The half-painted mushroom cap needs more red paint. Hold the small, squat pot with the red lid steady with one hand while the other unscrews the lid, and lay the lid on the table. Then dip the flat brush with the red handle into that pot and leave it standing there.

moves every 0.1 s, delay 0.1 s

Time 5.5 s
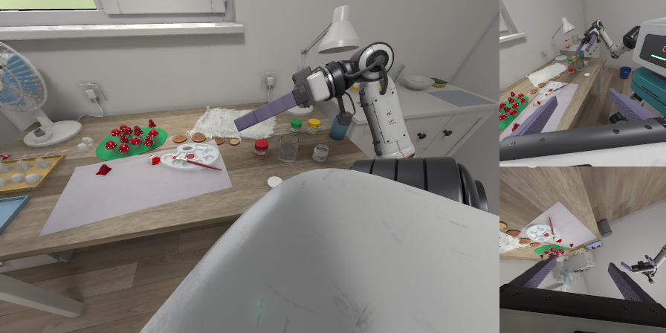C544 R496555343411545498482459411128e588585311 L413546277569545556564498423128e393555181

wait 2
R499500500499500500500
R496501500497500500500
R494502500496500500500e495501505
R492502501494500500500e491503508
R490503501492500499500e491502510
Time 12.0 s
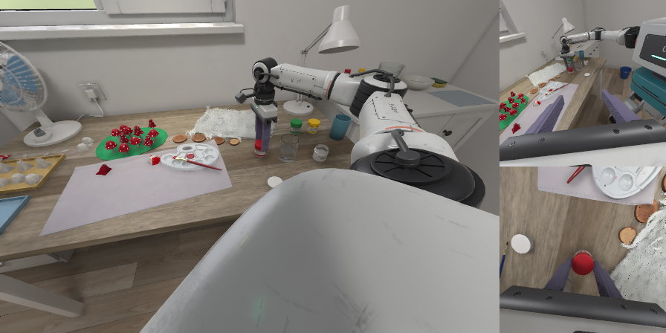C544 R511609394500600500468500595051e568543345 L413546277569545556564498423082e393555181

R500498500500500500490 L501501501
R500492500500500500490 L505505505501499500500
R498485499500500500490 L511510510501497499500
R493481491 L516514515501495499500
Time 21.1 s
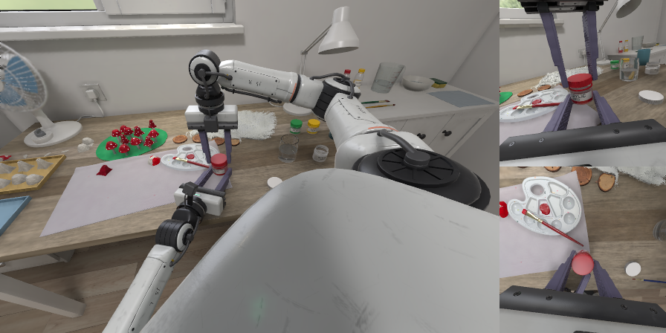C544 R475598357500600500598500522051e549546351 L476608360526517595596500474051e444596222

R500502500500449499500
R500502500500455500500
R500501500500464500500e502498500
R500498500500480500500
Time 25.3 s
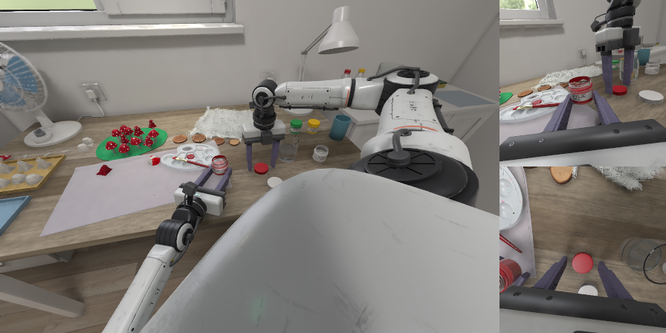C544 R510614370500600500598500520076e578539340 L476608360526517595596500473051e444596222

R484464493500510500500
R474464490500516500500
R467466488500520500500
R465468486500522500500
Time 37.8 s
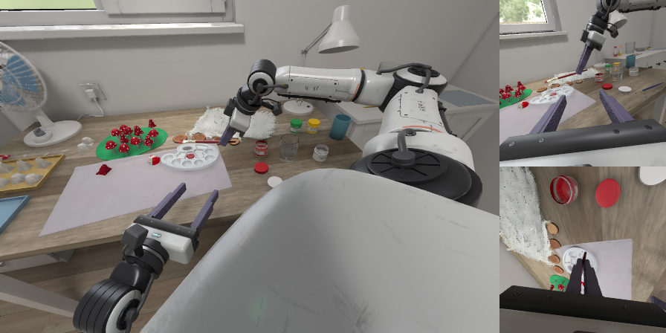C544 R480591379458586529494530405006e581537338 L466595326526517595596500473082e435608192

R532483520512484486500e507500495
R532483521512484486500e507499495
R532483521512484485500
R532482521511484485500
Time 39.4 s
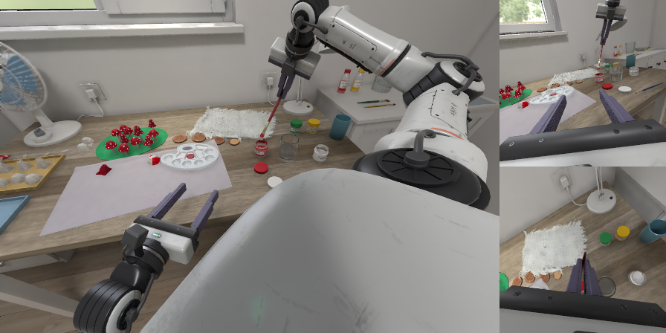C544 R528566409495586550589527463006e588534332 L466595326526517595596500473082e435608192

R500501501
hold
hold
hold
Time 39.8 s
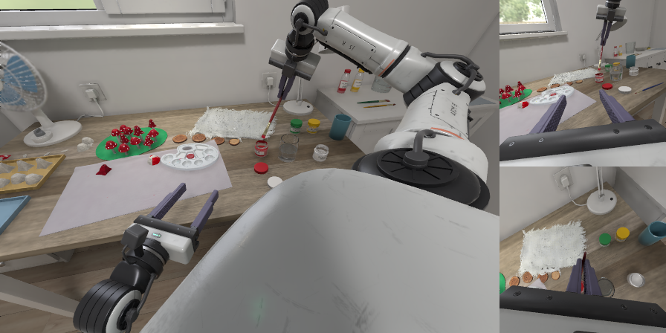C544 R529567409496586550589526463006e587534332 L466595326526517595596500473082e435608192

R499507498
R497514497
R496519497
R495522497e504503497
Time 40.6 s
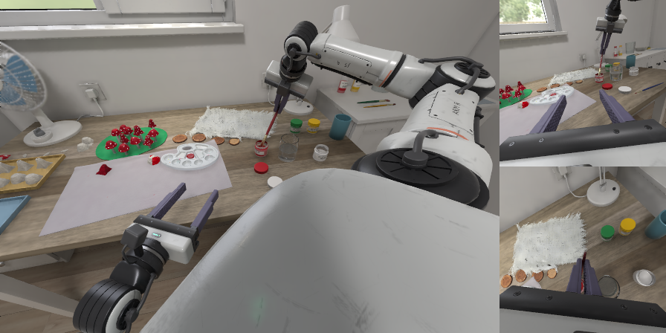C544 R526580407496586551589526463006e589534331 L466595326526517595596500473082e435608192

R499510499
R498509499
hold
hold
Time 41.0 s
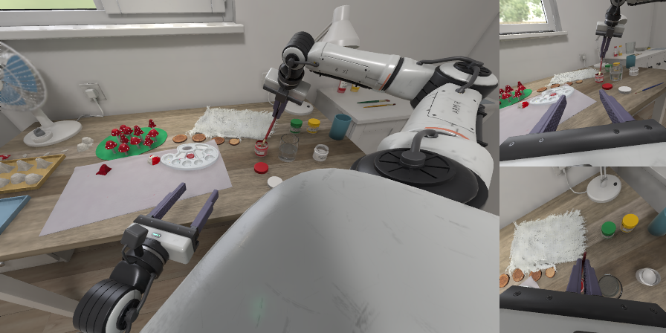C544 R525584407495586550589526463006e590534330 L466595326526517595596500473082e435608192

R500501500
hold
R500501500500500500540
R500501500500500500540 L500500500
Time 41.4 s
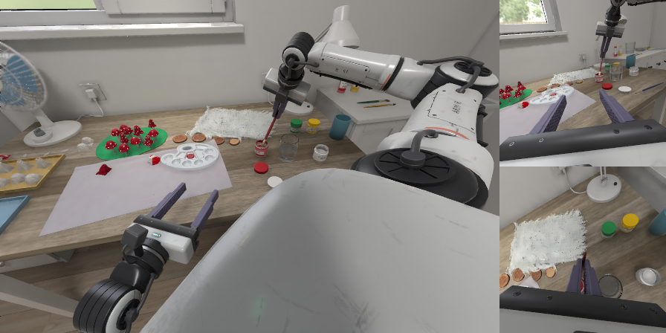C544 R525584407495586550589527463006e590534330 L466595326526517595596500473082e435608192

R500501500500500500540
R500501500500500500540
R500499500500500500522
hold
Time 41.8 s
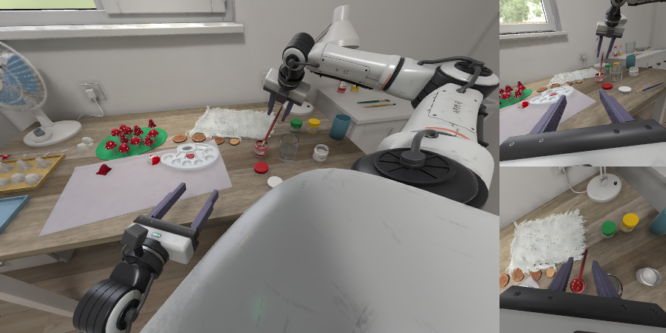C544 R525584407495586550589527463046e590534330 L466595326526517595596500473082e435608192

hold
hold
hold
R500495497
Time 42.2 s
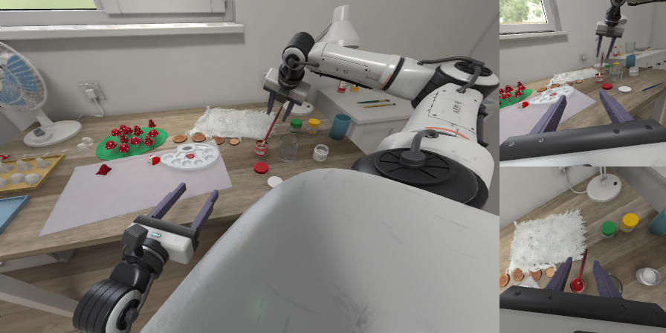C544 R525584407495586550589527463051e590534330 L466595326526517595596500473082e435608192

R500488493
R501481489
R502478486
R502479485500500499500
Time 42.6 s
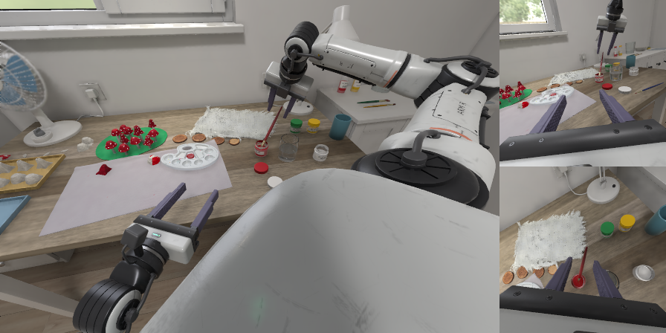C544 R526576402495586550589527463051e591533329 L466595326526517595596500473082e435608192

R502481485
R501486487
R501490490
hold
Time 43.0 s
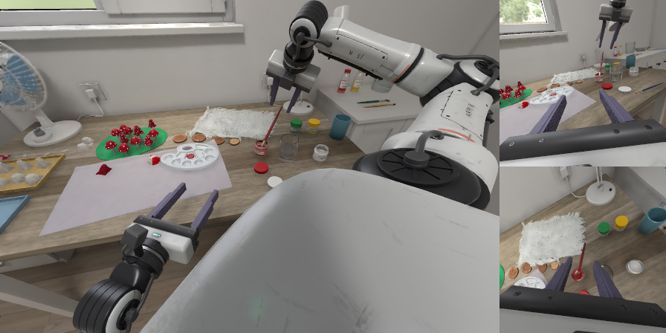C544 R526569396496586551589526463051e592533328 L466595326526517595596500473082e435608192

R500499499
hold
hold
hold
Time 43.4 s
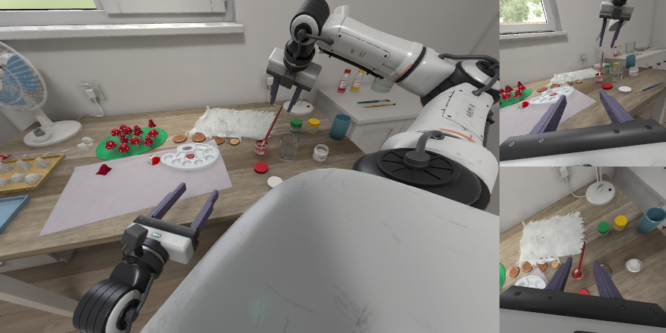C544 R526569396496586550589526463051e592533328 L466595326526517595596500473082e435608192

hold
hold
hold
hold
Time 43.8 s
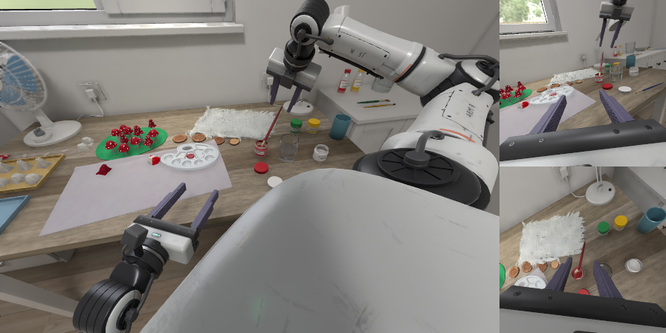C544 R526569396496586550589526463051e592533328 L466595326526517595596500473082e435608192

hold
hold
hold
hold
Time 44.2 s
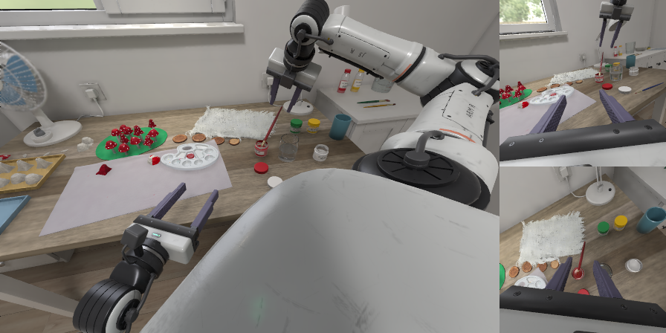C544 R526569396496586550589526463051e592533328 L466595326526517595596500473082e435608192

hold
hold
hold
hold
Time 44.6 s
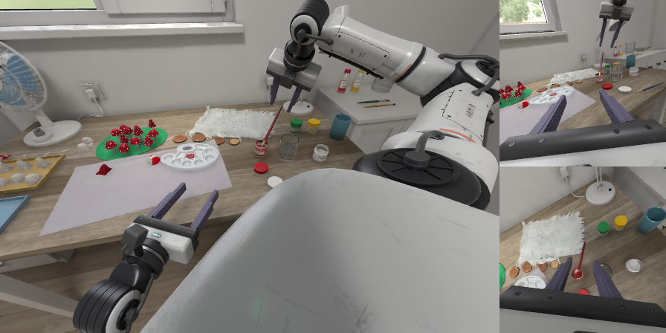C544 R526569396496586550589526463051e592533328 L466595326526517595596500473082e435608192

done
